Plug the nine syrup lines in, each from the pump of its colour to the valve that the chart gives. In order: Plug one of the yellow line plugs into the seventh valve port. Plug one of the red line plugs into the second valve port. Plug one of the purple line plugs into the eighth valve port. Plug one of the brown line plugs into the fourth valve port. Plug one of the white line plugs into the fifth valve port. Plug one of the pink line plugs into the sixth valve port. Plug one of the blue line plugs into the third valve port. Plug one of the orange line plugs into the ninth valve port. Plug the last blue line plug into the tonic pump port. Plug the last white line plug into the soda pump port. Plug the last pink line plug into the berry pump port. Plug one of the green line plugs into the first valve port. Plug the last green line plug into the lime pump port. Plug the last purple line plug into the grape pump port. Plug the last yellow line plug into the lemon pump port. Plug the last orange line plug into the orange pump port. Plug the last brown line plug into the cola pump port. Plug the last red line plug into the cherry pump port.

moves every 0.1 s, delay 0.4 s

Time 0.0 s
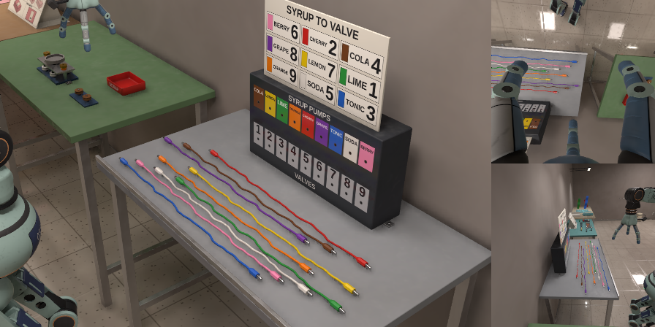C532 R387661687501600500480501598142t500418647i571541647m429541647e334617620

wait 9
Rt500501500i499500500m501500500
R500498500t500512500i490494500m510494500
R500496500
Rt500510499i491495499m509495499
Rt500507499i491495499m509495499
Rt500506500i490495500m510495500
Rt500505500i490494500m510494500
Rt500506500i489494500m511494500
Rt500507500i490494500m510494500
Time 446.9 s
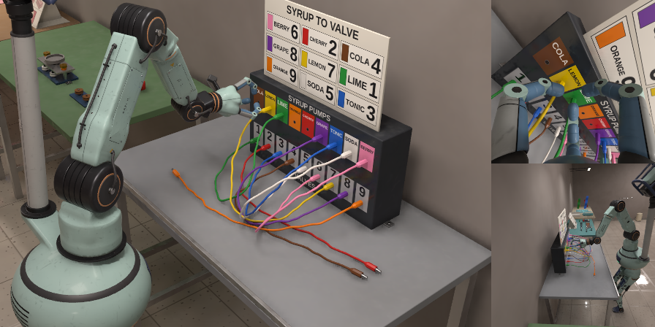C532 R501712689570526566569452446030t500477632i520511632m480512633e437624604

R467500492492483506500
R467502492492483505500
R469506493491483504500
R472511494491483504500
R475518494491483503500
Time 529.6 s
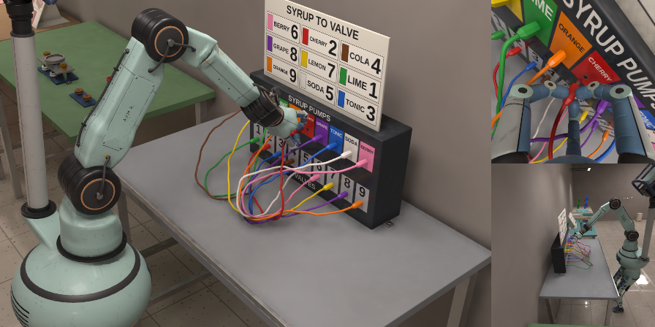C532 R535724659545565561583495444013t500484632i511506632m488509632e452624587

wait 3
R501501500503502502500
R503501500507505505500
R504502500509505506500
R504502501509505505500t500508496i493496494m509493494
R503502501508504505500
R503501501506503504500
R503501501503502502500
R503502502
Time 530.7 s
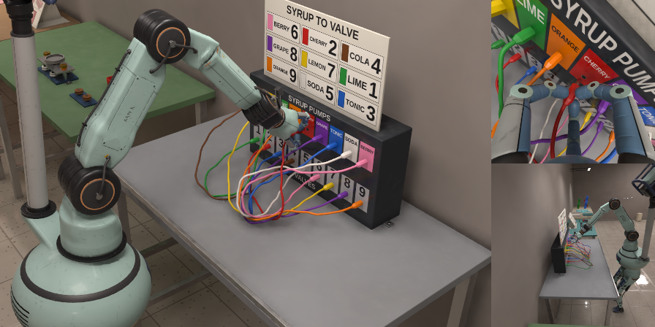C532 R536725659545562564579506439013t500484632i511506632m488509632e454625587

R503502502
R503501502
R503500502
R503500503
Rt500509494i494497497m509491492
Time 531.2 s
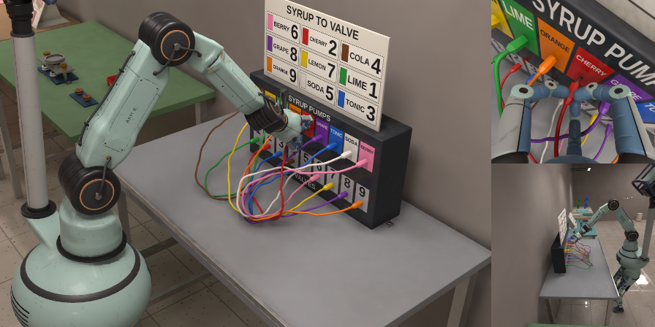C532 R537725659544560567576514437010t500484633i509504629m490510633e456626588

Rt500510494i493497497m510491491
Rt500511493i492496496m511490490
hold
Rm512490490
R501499503
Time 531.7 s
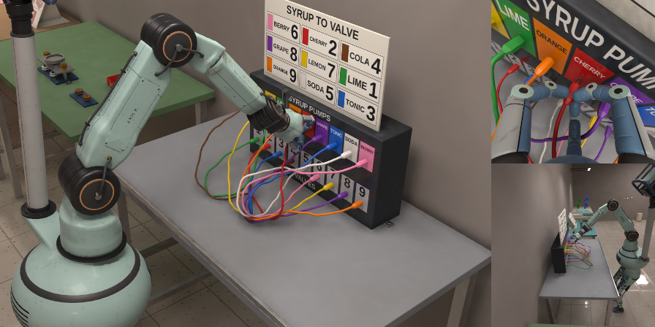C532 R538726660544560567576514437010t500484633i508504628m489510633e457627588

R501498504
R502499504
R503499504
R504499504
R504500504
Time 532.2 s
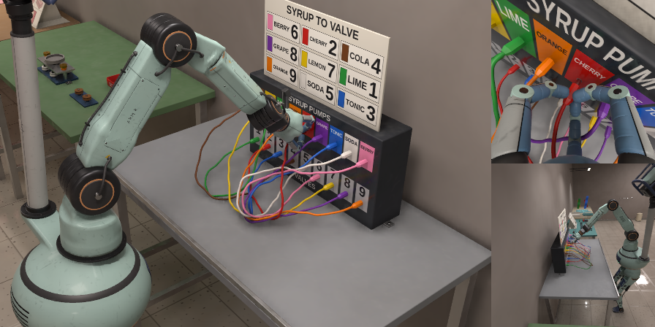C532 R538725661544560567576514437009t500485633i506504628m490511633e457627588

Rt500507496i498499501m506491495
Rt500508496i497499500m507491494
Rt500503501i502502507m500495502
R500500500t500504501
Rt500505500i501501506m502494501
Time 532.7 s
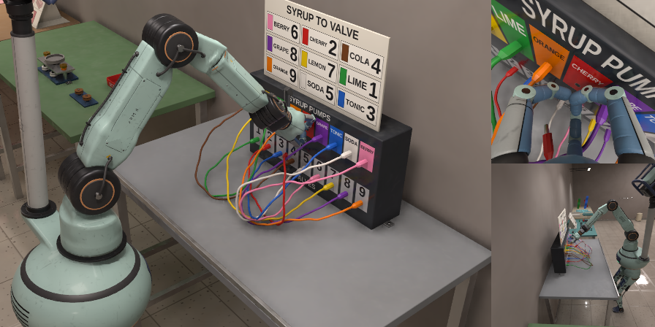C532 R540725662544560567576514437000t500488631i502501625m494509630e457628589

Rt500507499i499499503m504494499
Rt500507499i497498501m506495499
Rt500507498i496498500m507496498
Rt500504497i498499498m504498497
Rt500505496m505497496
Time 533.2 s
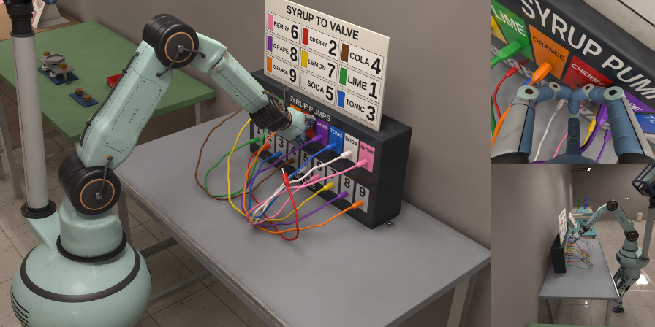C532 R540725662544560567576514437000t500491634i504502633m492505635e458628589

hold
Rt500505496i497498497m505497495
hold
Ri496498497
Rm506496496
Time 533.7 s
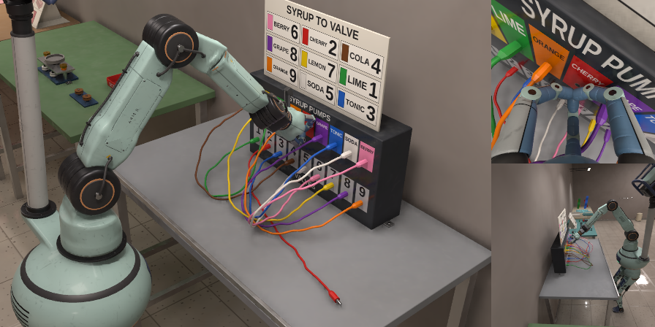C532 R540725662544560567576514437000t500493635i505504633m493504634e458628589

R499499499i497498497m505497496
R495495496t500498498i503501499m499500498
R491491493t500489498i511506499m491505498
R486485490t500484500i515508500m486507499
R486481484500501499500t500487500m488507500
R493475473499505497500
R501476463498509495500t500498499
R504483456498510494500m500501500
R505492453498510494500t500501500
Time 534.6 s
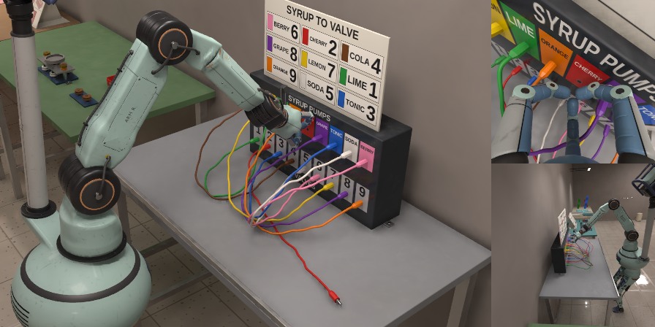C532 R535720658545559567576514437022t500480633i516509632m484508632e451622585

R506497452497511494500t500501500i500499500
R506500451496512493500
R505501452496513494500
R505501452496514494500
R506500452495514495500
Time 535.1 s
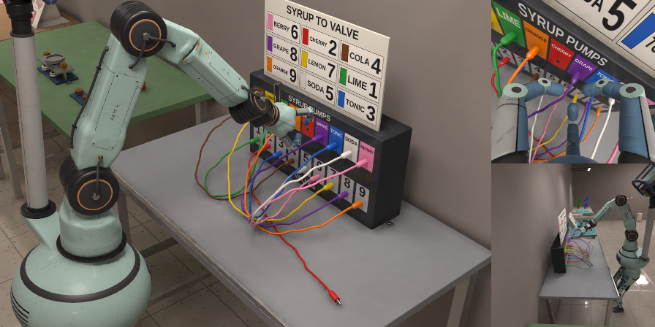C532 R537711636561556556566505425031t500477633i520512632m480512633e440615576

R506501451495515496500
R506501452494516496500
R507503452494517497500
R506507454494518499500
R506512456493518500500
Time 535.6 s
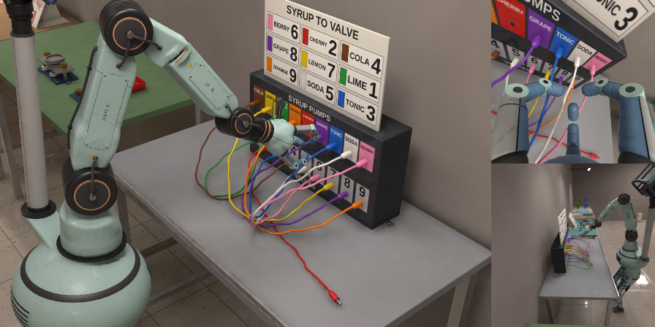C532 R540711609578552536546492411030t500477633i520511632m480512633e436613571

R506517461493518501500
R506522464494518503500
R506523468495517504500
R506523470495517505500
R505524472496517506500
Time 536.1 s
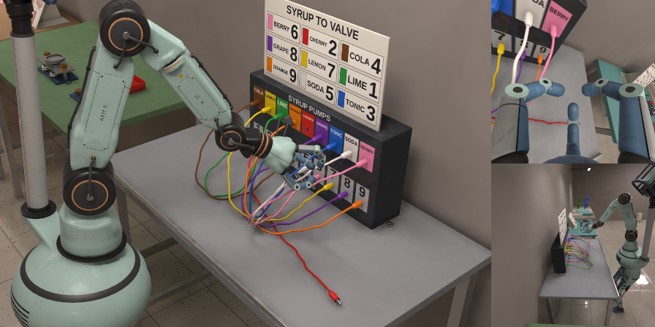C532 R543715583586551504516481403030t500477633i520511632m480512633e439614571

R505524474498517508500
R505524477499517508500
R505524479500517509500
R504523481501516509500
R504522482502516509500
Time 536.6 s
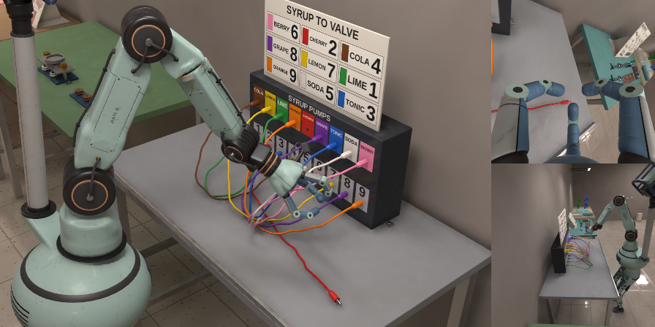C532 R546727565577558474488473405030t500477633i520511632m480512633e451619573

R504522483503516509500
R504523484504515509500
R504522485505515509500
R504521486506515508500
R503521488507515507500
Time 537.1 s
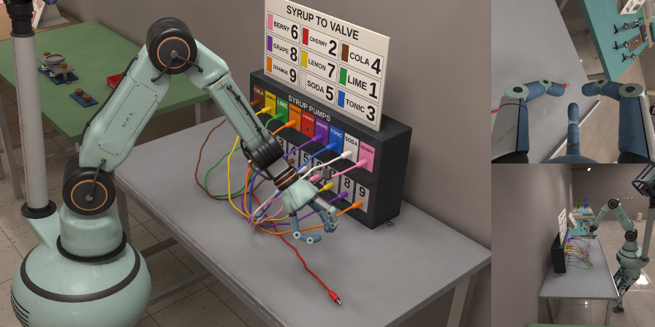C532 R548740553555570454464470412030t500477633i520511632m480512633e463627574

R503522489507512506500
R502525492505507504500
R501526494
R500521497500501500500
R500515499
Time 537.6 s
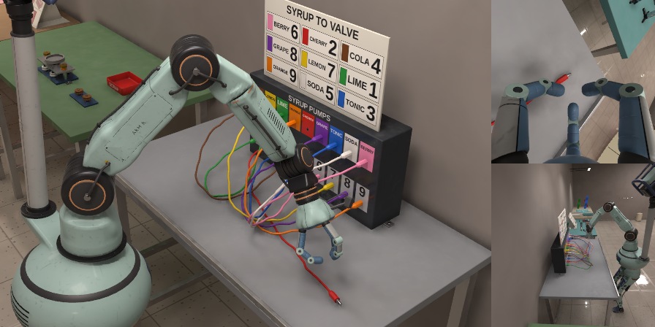C532 R549753546529582450445472421030t500477633i520511632m480512633e475636571

R500511500
R500509500
hold
hold
hold
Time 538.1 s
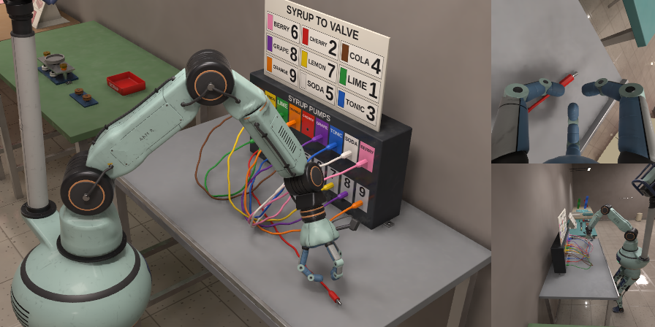C532 R549764543525584451442472423030t500477633i520511632m480512633e480643571

R502505498500501500500
R505510495500502500500
R506512494500502500500
R506511494500502500500
R504509496
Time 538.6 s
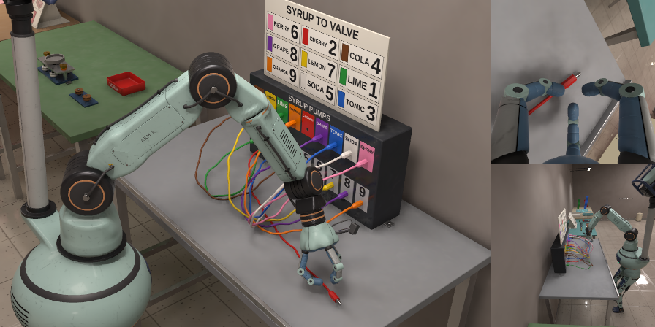C532 R549766543525584451442473423030t500477633i520511632m480512633e482644571

R502508497
R501507499
R500506500
R500505500
R500504500
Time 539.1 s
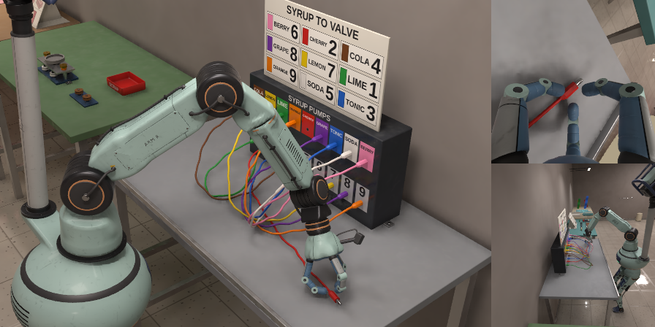C532 R552771541523584450440472425030t500477633i520511632m480512633e485649570

hold
hold
hold
R499501500t500505500i496498500m504497500
R499502500
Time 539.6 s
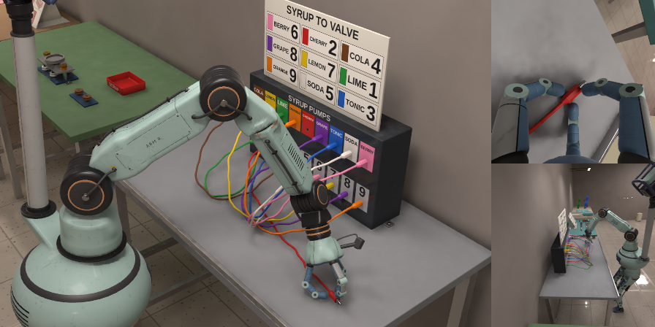C532 R552774540523584450440473425030t500477633i520511632m480512633e486651570

R500502500i496498500m504497500
R500502500t500503500i496498500m504497500
R500503500t500503500i500501500m504497500
Rt500504500m504497500
Rt500500499i497499499m502499499
R500503499t500501498i493496497m504497497
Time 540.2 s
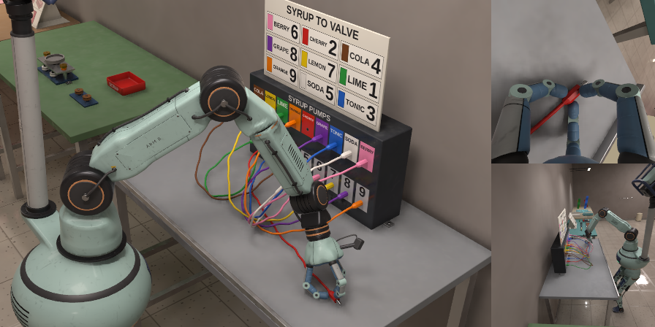C532 R552774541523584451440473425020t500482633i517509632m485509633e487651570

Rm504496496
Ri494497498m503497497
Ri496498499
hold
hold
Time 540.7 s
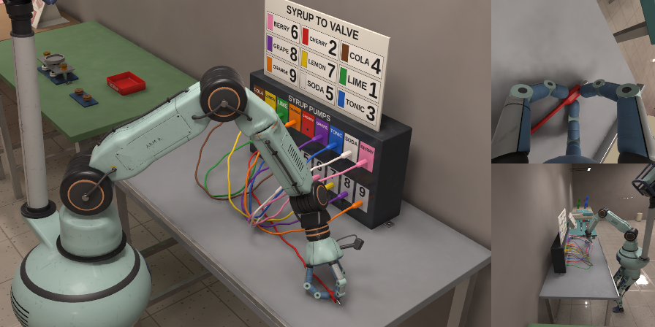C532 R552775540524584450440472425017t500483632i516509631m487508632e487651570

R499497500494498497500
R499491501488495493500m502497498
R500487502486493491500t500504498i498499500m503496498
R499486501485492491500i498499500m504496497
R499486501485492491500t500505498m505495497
R499486501485492491500t500505497i497498499m506494495
R498484500487490492500t500506497m507493495
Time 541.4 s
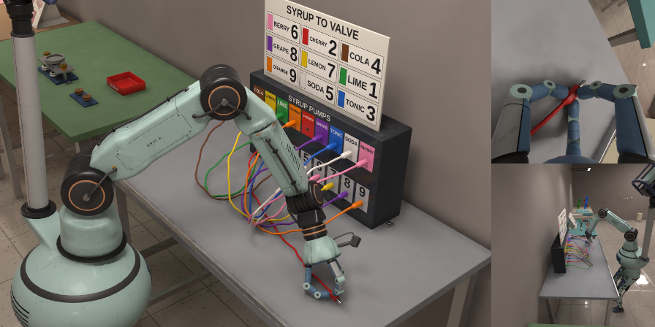C532 R552772541532576443442468425015t500483632i513507630m487508632e486650573

R497483500489487493500i497498499m508493494
R495481499493484495500t500507496m509492493
R494481499496483497500i497498499
R494481499498482497500i498498499
R494482500498482498500t500508495i497497498m510491491
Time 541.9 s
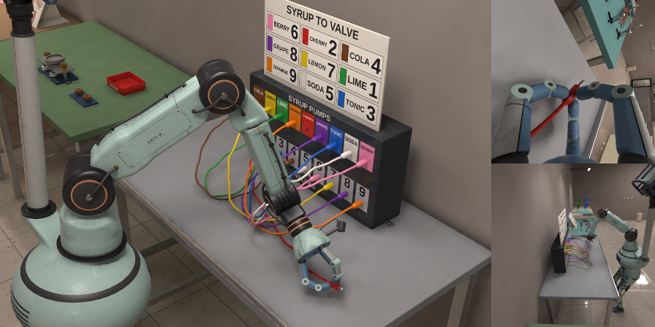C532 R552763541553553434449458425013t500484632i511506630m487508632e484649578

R494484500498481498500t500507495i498499499m509491492
R494486501499481498500t500508495i498498499m510490491
R494488502499481498500t500509494i497498499m511489490
R495489502499481498500t500510493m512489489
R495491503499481499500
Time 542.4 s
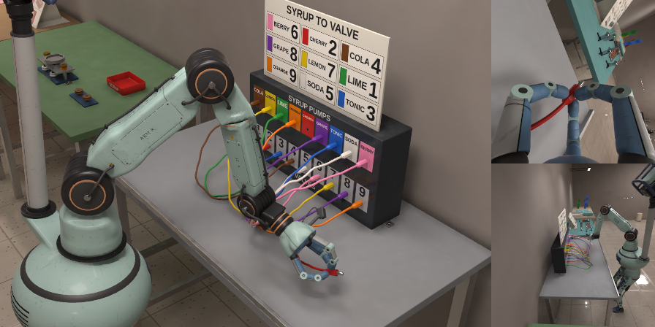C532 R549752542575546453473456414012t500484632i510505630m487508632e477639571

R495492504500481499500t500509494
R494493504500480498500
R494493504500480498500
R495494504500481499500
R496495505499481499500t500510493i499499500m511488488
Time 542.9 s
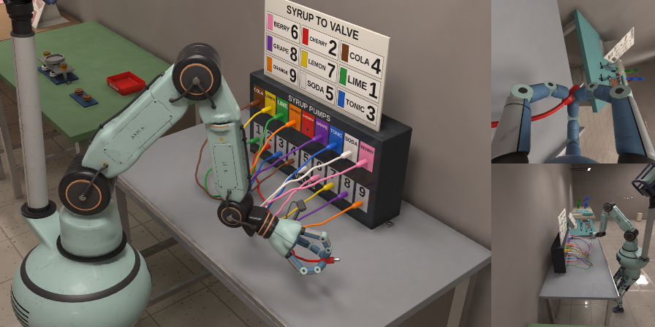C532 R546746545588543482503455411012t500484632i509505629m487508632e473634560

R495495505499480498500
R495495505500481498500
R495495505500481499500i500499501
R495496505500481499500
R495496506500481499500
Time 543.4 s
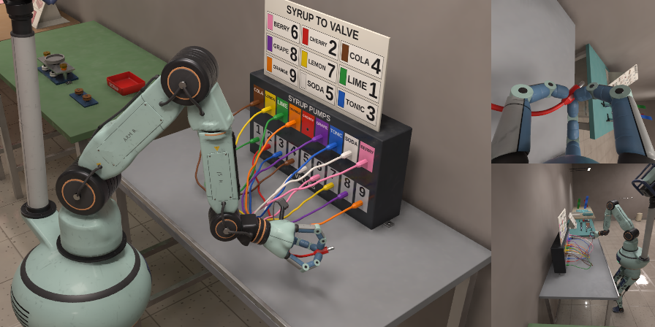C532 R543743549590541514533455417012t500484632i509505629m486507632e470633549

R494496506500480499500
R494497506500480499500i501499502m512489488
R493497507500480499500
R493497508499481499500
R492498508499481500500
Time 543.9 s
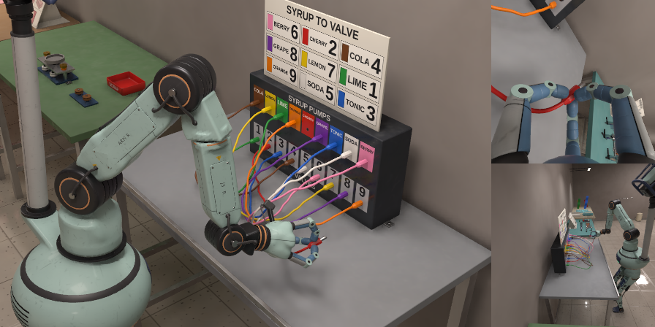C532 R539740554581538545559454433012t500484632i509505629m486507632e469633540

R491498509500481500500t499509493i502500502m511490489
R491498509500481500500t499510492i501499502m513489488
R490498510500481500500
R489498511500481500500
R487498513500480500500t499509493i501500501m511490489
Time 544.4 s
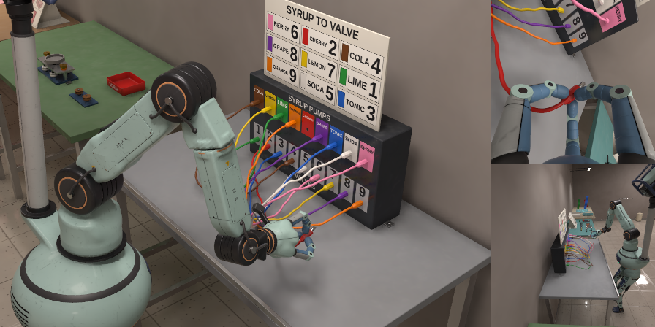C532 R533739559560538570578454458012t500484632i509505630m486507632e469635536

R486499513500481500500t499510493m513489488
R484499515500481500500t500507495i502501502m509492492
R482499517500481500500
R480499519500481500500t500508494i500500501m510491491
R477499521500481500500i500500501
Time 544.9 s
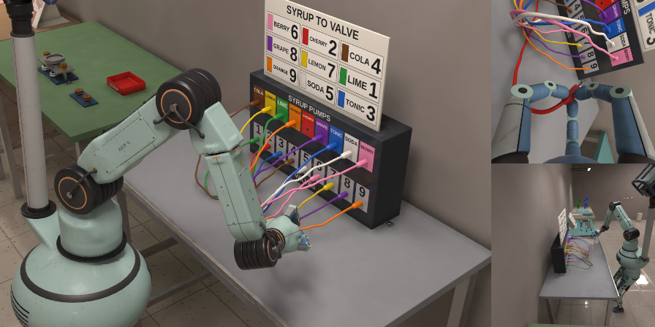C532 R526738566532537587588454488013t500484632i510505630m486507632e472638535

R473500524500481500500
R469500528500481500500m510491490
R467500531500482500500
R465501533500483500500t500509494i498499500m511490490
R464501535500485500500t500510493i496499498m511489489
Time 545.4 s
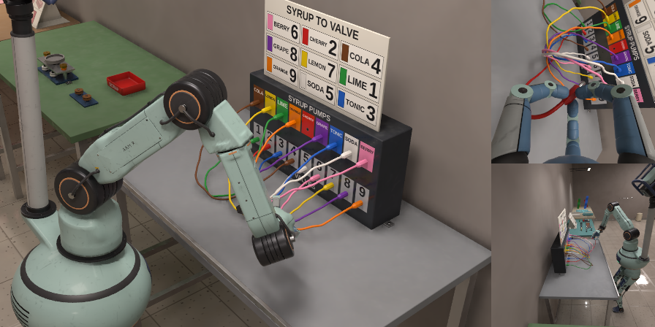C532 R514737576500538593586454519014t500484632i512506631m487507632e475639540

R466501535500488500500i495498498m512489489
R466501536500490500500
R467502536500492501500i496498499
R468501535500493501500
R468501535500494500500
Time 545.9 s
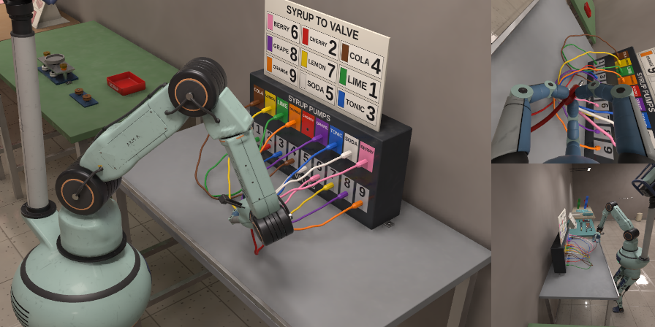C532 R494737594472537588576453544014t500484632i512506632m487507632e474636552

R469501535500495500500
R471501535499496500500
R473501534499496500500t499509494i497499499m511488489
R473500534500497500500
R474500533500498500500
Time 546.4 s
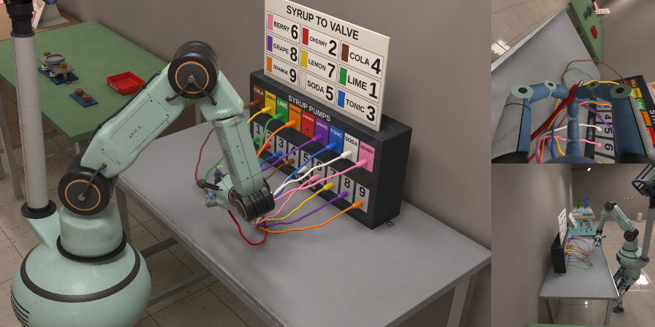C532 R475738613460537583570454555013t500484632i511505632m487507632e471632566

R475500533500498500500
R476500533
R478500531
R486500519500500499500
hold
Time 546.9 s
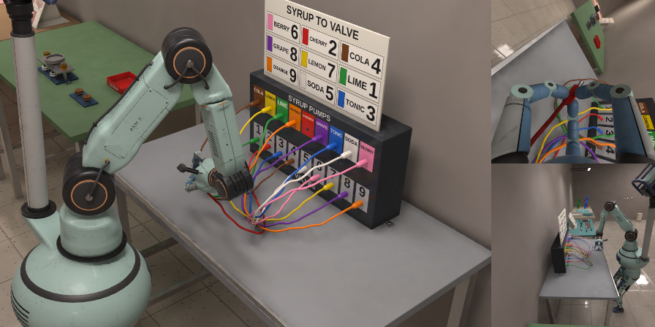C532 R460739632454539580566454559013t500484632i511505632m487507632e466630579

R501499500500500500500t499508495i499501500m510489490
Rt500507496i500501501m508491492
R500500500
R498501502t500507495m509491491
R490500514i500501500
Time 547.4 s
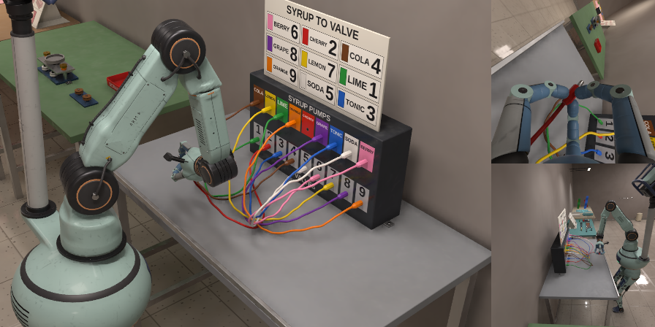C532 R453738642454539580565454560013t500484632i511505632m487507632e462629585

R481500527499500500500
R477500533499499500500
R476499534t500508495i498499500m510489491
R476499533t500509494i497499498m511489489
R478499530500500499500t500510494i495498498m512488489
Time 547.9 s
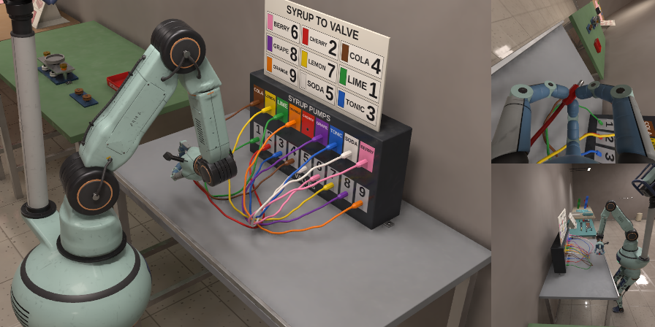C532 R450738646454539580565454560014t500484632i512506632m487508632e460629589

R486500519m511488489
R495499507500500500500t500509494i496498498
Rt500508495i499499500m509489491
Rt500506496i501500501m508491492
Rt500507496
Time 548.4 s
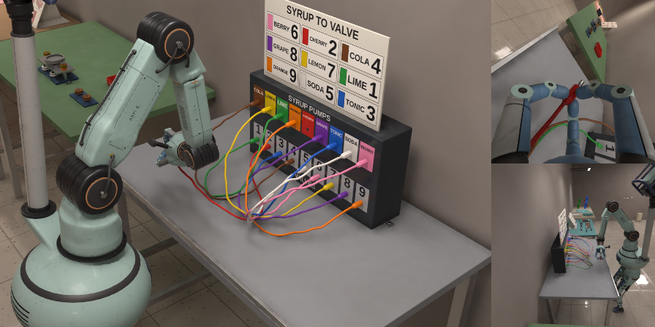C532 R438739663453541578564454562013t500484632i511506632m487508632e452629599

Rt500508495m509490491
hold
R503498500500501500500
R514488500500507499500
R526478499501513498500
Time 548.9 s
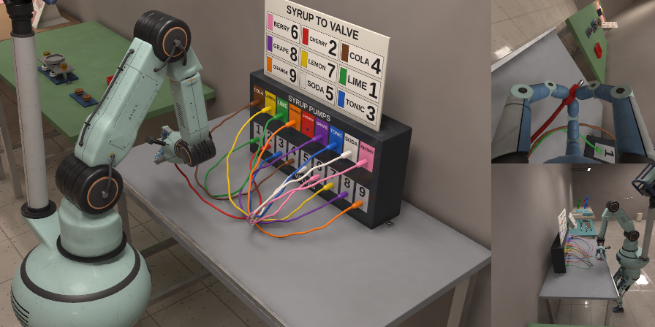C532 R437738663453541578564454562013t500484632i511506632m487508632e452629599

R531473498501516498500
R533473499501516498500
R534475499500516497500i498499500m510489491
R535477498500517497500i499499500m509490491
R536479496500518497500t500509494i498499499m510489490
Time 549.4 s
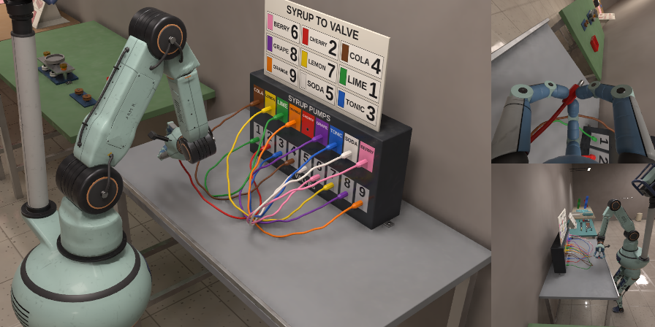C532 R445732663464541584570453553014t500484632i512506632m487508632e447623591

R536481495500518497500i496498498m511488489
R537483495500517497500t500510494m512488489
R538485495499518497500m511488490
R538487495499518497500t500509494m511488489
R536489495498517497500
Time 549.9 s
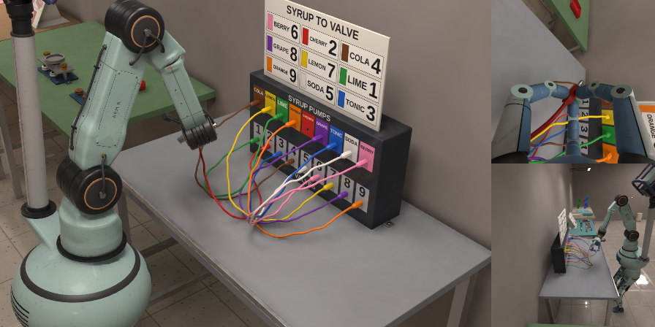C532 R465720662494542591581449529014t500484632i512506632m487508632e437615581

R536491495497518498500
R534493495497518498500
R533496495497518498500
R531498495497517499500
R530499495496517500500
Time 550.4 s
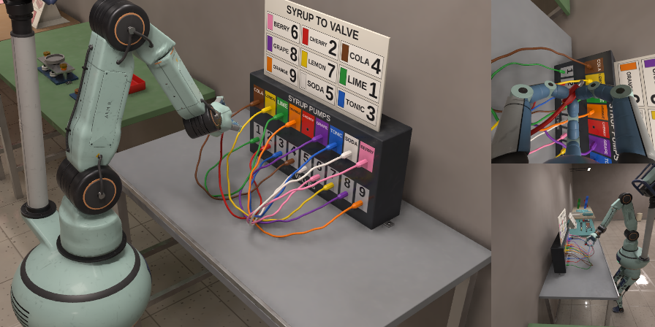C532 R487713660525543587583445504013t500484632i511506632m487507632e431613577

R529501495495517500500
R528503496495517501500i498498499
R527505497495516501500
R526507498494516502500
R525509499494515503500
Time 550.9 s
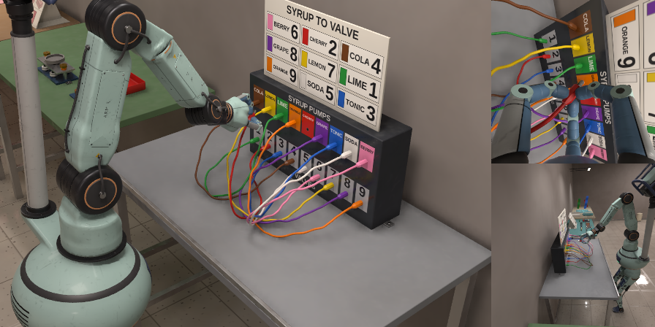C532 R505711656551548571580443481013t500484632i511506632m487507632e431613578

R522512500494515505500
R520514501494514506500
R518515503494512506500
R516515503495510506500
R514514505497507504500t499508495i500499500m509489490
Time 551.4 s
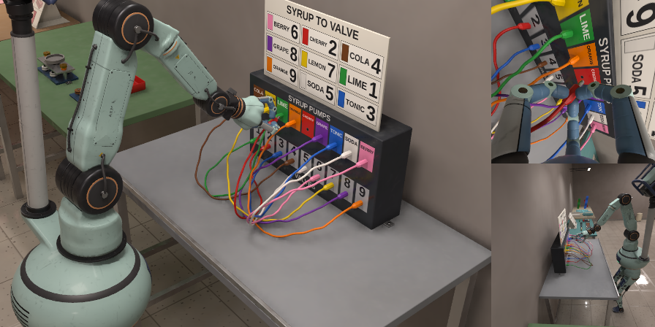C532 R520714654567556548574443464013t500484632i511506632m487507632e436616584

R512512506498504502500t500506496i501500501m508491492
R510509506t500507496
R508505506t500508495m509491492
R507502505
R506500505
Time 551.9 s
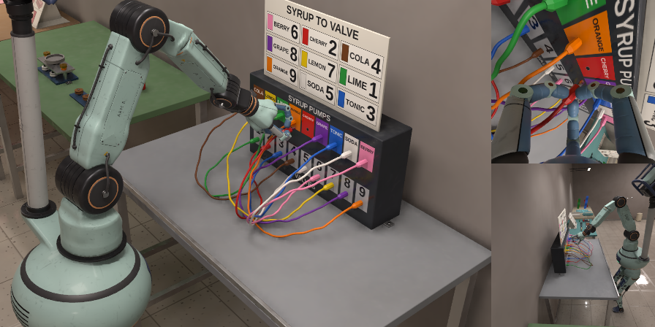C532 R530722655569566530571446455013t500484632i511506632m487507632e443621592

R504500504
R503500503
hold
hold
hold
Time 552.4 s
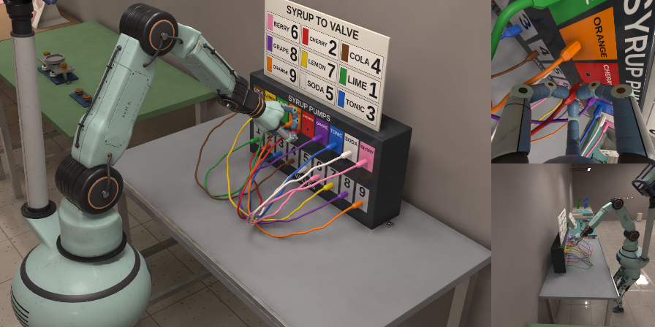C532 R534724658569566529571446455014t500484632i512506632m487508632e446623595

R502500500500499500500
R505500501500498501500
R506500501500497501500
R506500501499497500500
R505501501499498500500
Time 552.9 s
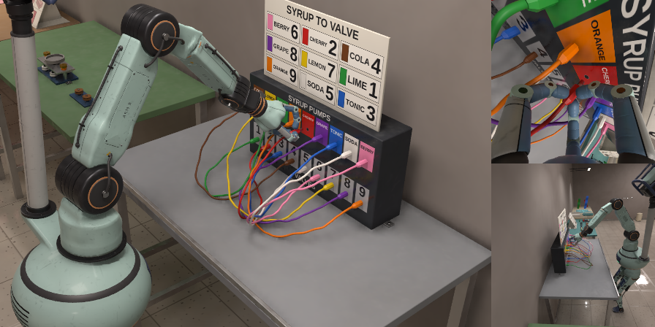C532 R534724659569566530571446455014t500484632i512506632m487508632e446624595

R504501502500499501500
R504501502
R504501501
R503501501
R502500501
